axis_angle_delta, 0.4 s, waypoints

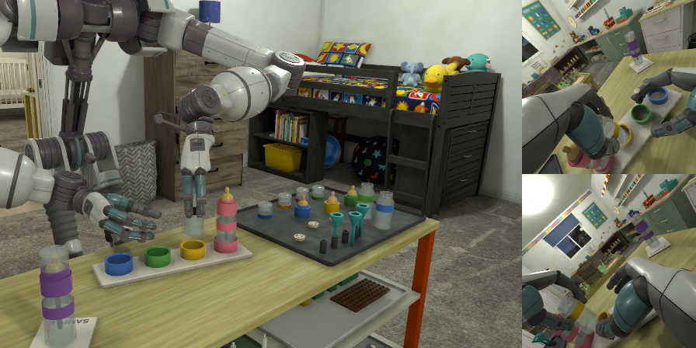R 557 -131 98, 64 73 -25, 75 -66 0, 73, tips 21 11 154, 30 104 155, 6 105 154. L 607 -48 131, -1 0 -100, -82 57 1, 40, tips 22 -26 153, 30 -86 155, 5 -87 154. Base. Camera 1442 -705 509, -66 70 -27, 72 69 4

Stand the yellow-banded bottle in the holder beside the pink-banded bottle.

right position: 0.0 0.0 0.0; rotation: 0.36 -0.63 0.69 0.3; gripper: 7.3; thumb: 0.0 0.0 0.0; index: 0.0 0.0 0.0; middle: 0.0 0.0 0.0
left position: 1.2 -1.2 -0.8; rotation: -0.66 -0.75 0.06 0.5; gripper: 2.5; thumb: 0.2 -2.5 -0.6; index: 0.0 1.6 -0.4; middle: 0.1 0.7 -0.2
base: -0.1 0.0 0.0
